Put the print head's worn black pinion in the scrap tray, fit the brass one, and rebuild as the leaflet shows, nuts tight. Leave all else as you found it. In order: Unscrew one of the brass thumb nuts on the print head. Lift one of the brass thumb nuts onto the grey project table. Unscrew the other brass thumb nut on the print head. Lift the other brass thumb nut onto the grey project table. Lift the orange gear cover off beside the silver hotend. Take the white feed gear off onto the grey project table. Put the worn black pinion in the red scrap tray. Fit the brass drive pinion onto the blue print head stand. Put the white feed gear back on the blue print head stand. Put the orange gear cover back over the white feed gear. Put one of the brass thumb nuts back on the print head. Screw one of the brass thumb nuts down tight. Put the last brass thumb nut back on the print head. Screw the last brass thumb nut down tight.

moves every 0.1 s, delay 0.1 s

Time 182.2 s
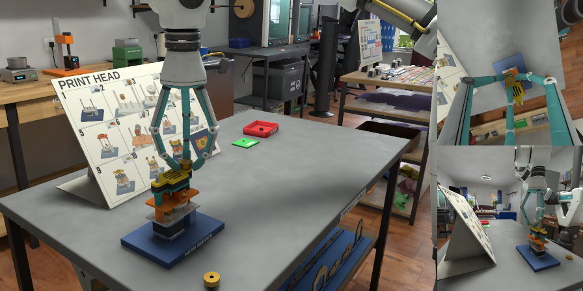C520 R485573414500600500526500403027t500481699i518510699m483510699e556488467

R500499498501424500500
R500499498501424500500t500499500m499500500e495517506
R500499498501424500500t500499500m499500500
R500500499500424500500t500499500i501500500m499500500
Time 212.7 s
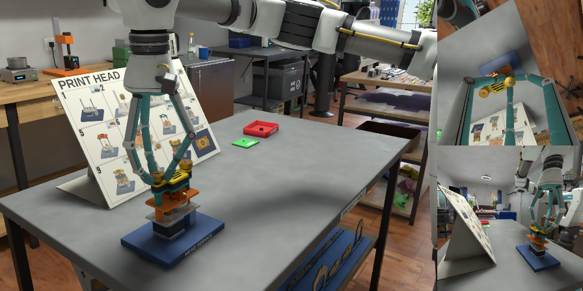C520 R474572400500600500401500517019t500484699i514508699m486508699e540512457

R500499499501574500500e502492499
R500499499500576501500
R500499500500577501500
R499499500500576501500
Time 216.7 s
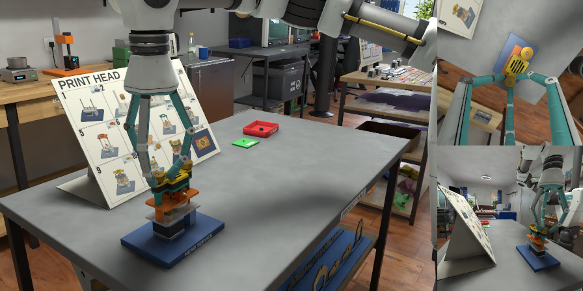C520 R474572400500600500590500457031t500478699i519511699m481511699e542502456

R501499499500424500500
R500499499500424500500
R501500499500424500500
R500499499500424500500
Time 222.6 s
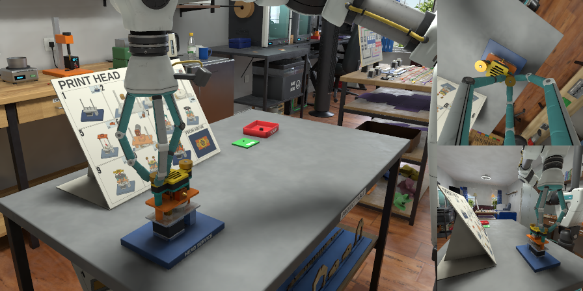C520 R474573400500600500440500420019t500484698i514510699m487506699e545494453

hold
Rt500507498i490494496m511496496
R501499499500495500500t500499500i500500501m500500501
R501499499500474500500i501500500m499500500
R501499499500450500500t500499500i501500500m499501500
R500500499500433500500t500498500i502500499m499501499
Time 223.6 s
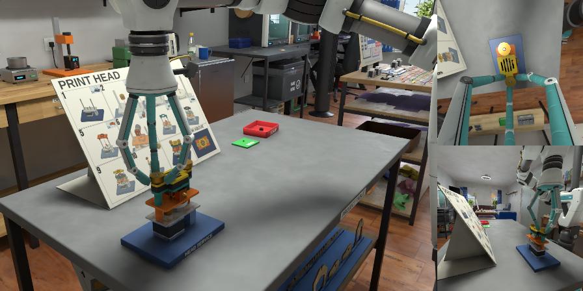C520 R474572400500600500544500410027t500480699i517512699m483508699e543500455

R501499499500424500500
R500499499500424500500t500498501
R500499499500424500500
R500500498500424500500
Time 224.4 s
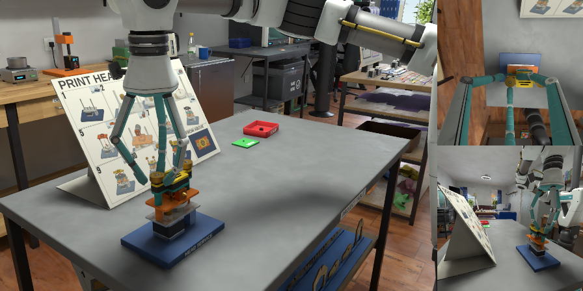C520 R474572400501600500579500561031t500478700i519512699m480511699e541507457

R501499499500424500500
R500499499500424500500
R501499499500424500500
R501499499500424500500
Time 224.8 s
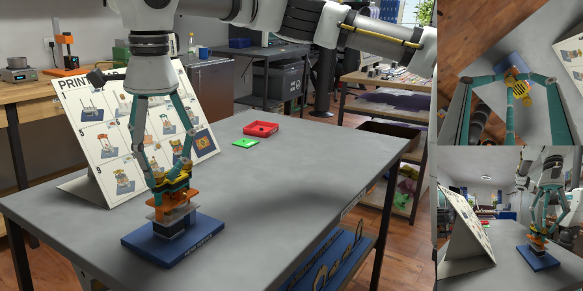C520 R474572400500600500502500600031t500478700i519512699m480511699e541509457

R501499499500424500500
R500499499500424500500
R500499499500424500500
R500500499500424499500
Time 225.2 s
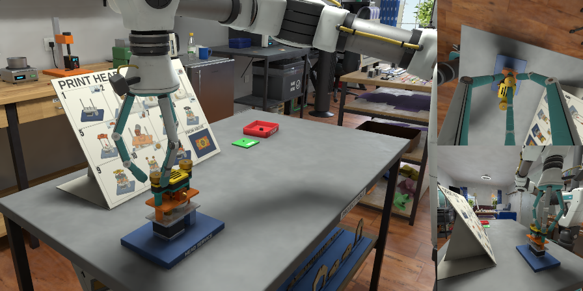C520 R474572399500600500424500565031t500478700i519512699m480511699e540511457

R501500499500428499500
R501499499500448500500
R501499499500472500500
hold
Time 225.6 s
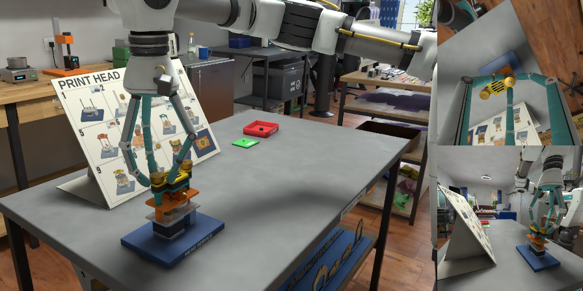C520 R474572400500600500400500505031t500478700i519512699m480511699e540513457

hold
R500499499
hold
Rt500505500i497497500m504498500
hold
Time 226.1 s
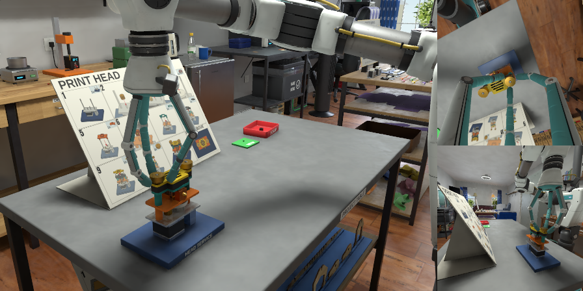C520 R474572400500600500400500503030t500479700i518511699m481510699e540513457

Rt500505500i497498500m504498500
Rt500501500i496498500m504498500
Rm504498500
Ri501500500m504498500
Rt500508498i493496498m507496498
Rt500514495i485492494m513492494
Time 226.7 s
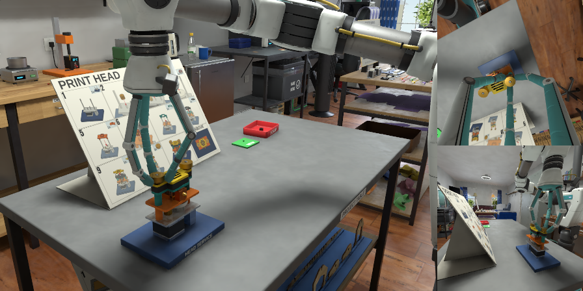C520 R474572400501600500400501503020t500484699i515508699m486508699e540513457

Ri484491494m514492494
hold
R500499499500513500500i486492495
R500499499500537501500
R500499499500558501500e502493501
R500499499500571501500
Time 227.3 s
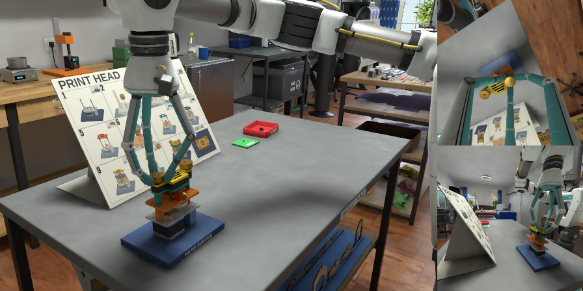C520 R474573400500600500403500526020t500484699i515507699m487508699e540512457

R500499499500575500500t500513496i483493494m515490493
R500499499500576500500t500515495i481492493m517488492
R500499499500576500500t500517495i478491492m519487492
R500499499500576500500
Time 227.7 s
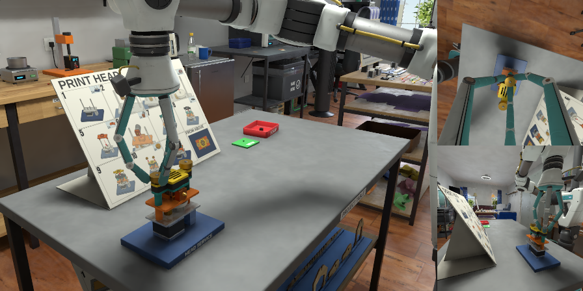C520 R474573399500600500457500590019t500484699i515508699m487508699e541509457

R501499499500577500500m520488491
R501499499500577500500i480491492
R501499499501577500500
R501499499501576500500
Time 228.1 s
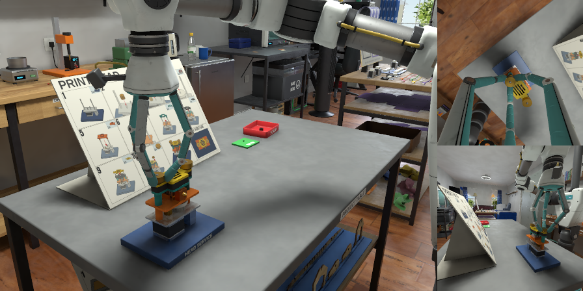C520 R474573399500600500543500590019t500484699i514508699m486508699e541507457

R501499499501576500500
R501499500500576501500
R501499500500577501500
R501499499500577501500
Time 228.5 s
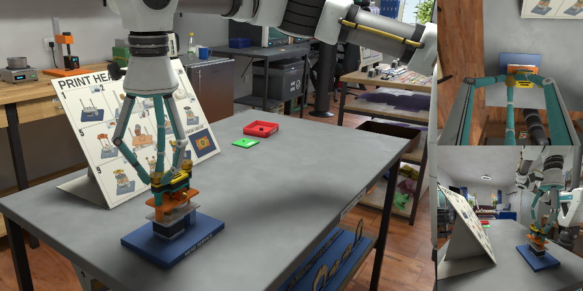C520 R474573399500600500597500524019t500484699i514508699m486508699e542505457

R501499499500576500500
R501499499500576500500
R501499499500576500500
R501499499500577500500t500510497i485494495m514490494e503487496
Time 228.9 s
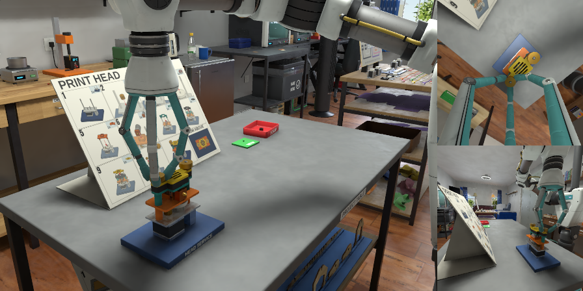C520 R474573400500600500580500439019t500485699i514508699m486508699e543501456

R501499499500576500500
R501499499500576500500i485495495m514489494
R501499499500576500500
R501499499500577500500
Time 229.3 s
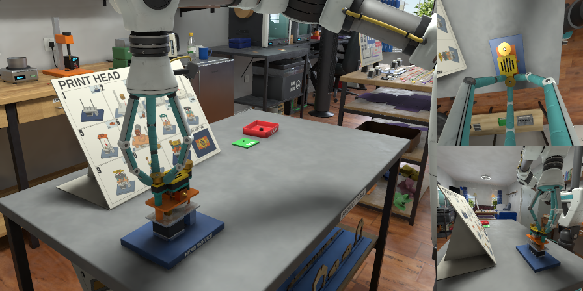C520 R474573400500600500514500401019t500484699i515508699m486508699e544498455

R500499499500564500500
R500499499500540500500
hold
Rt500512496i481495493m516488493
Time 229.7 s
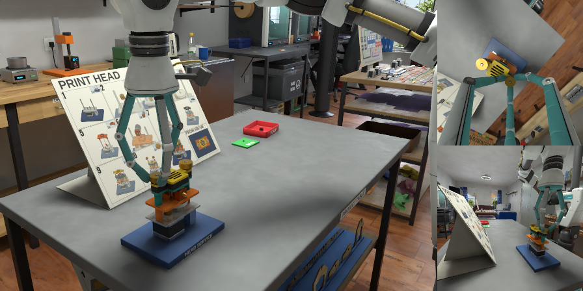C520 R474573400500600500441500419019t500484699i515508699m487509699e545494453

Rt500514495i479494492m517486492
Rt500515495i477493491m519485491
Rt500512496i482495494m515488494
Rt500504499i494498498m505496498
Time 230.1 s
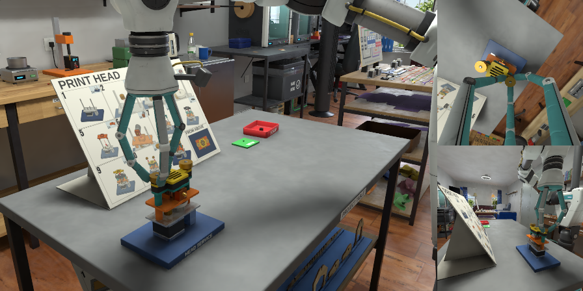C520 R474573400500600500440500420020t500484699i516508699m487509699e545494453

R500498499t500499500i501500500m499500500
R501495499t500498500i501501500m499501500
R501489498500499500500t500498500i501501500m498501500
R502474499500497500500t500498500i501502500m498501500
R505460499500493500500t500495500i504503500m495502500
R512451500500479500500t500489500i509506500m490505500
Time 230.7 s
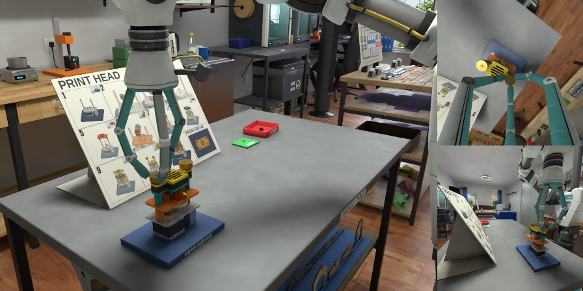C520 R474568400500600500441500419026t500481699i518509699m484510699e546491453

R521451500500464500500t500485500i513508500m487507500
R528462501500451500500t500483500i515509500m485508500
R530476502500447500500t500483500i515509500m485508500
R525489502501457500500t500489500i509506500
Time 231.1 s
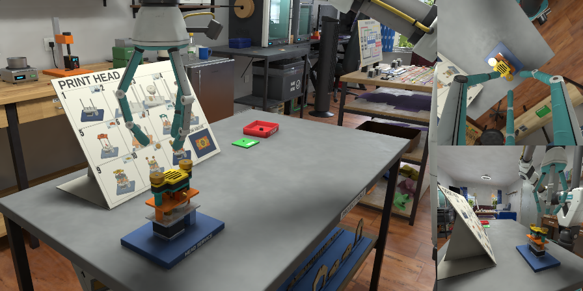C520 R481553400500600500479500402062t500462699i533519699m468519699e551486457

R517495501501471500500
R508498500501485499500m498501500
hold
R501500498500498499500
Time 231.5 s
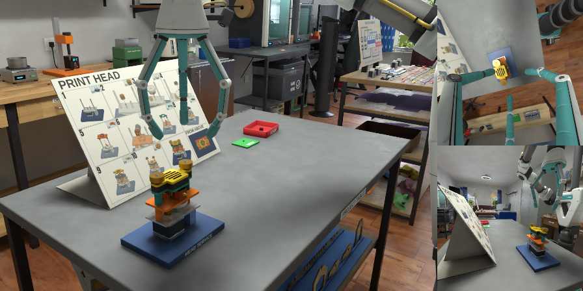C520 R486551401500600501513501401079t500454699i540523699m461523699e552486460

hold
hold
hold
hold
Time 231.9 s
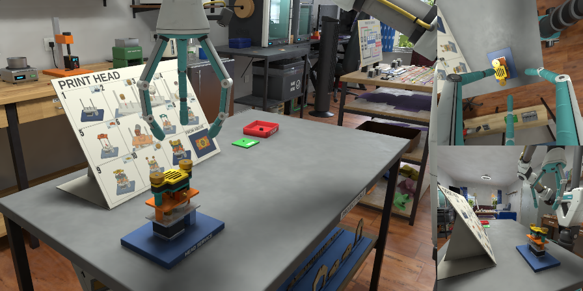C520 R486551401500600500513500401079t500454699i540523699m460523699e552486460

hold
hold
R500499498
hold
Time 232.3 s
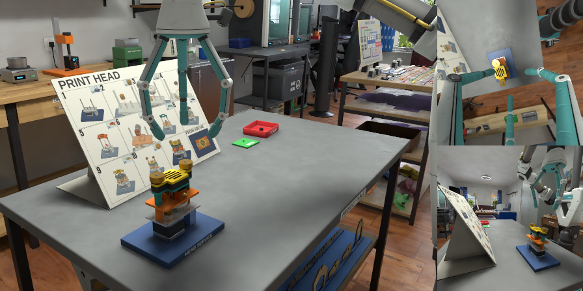C520 R486551401500600500513500401079t500454699i540523699m460523699e552486460

hold
hold
hold
hold
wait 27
done
